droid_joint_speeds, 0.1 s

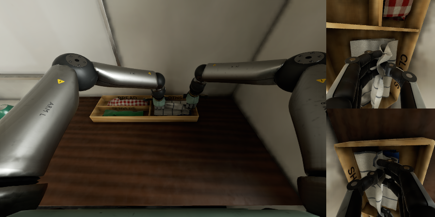R joints 107 24 -124 82 -55 3 -31, 687 -179 81, 31 1 -95, -95 0 -31, 0, tips 0 -3 142, 23 1 144, 0 13 148, -23 2 144. L joints 103 5 -123 77 -53 -7 -16, 701 24 72, 47 0 -88, 88 0 47, 2, tips 0 8 143, 23 -6 145, 0 -12 147, -23 -6 145. Torso joints 689. Base. Head 0 46. Camera 137 -1 617, 69 0 -72, 0 -100 0

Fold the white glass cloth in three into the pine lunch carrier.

[-0.03, 0.01, -0.04, 0.05, 0.01, 0.05, 0.03, 1.00, 0.000, 0.000, 0.000, 0.000, 0.000, 0.000, 0.000, 0.000, 0.000, 0.000, 0.000, 0.000, -0.03, 0.02, -0.01, 0.13, 0.01, -0.10, 0.08, 1.00, 0.000, 0.000, 0.000, 0.000, 0.000, 0.000, 0.000, 0.000, 0.000, 0.000, 0.000, 0.000, 0.002, 0.000, 0.000, 0.00, 0.00, 0.00]
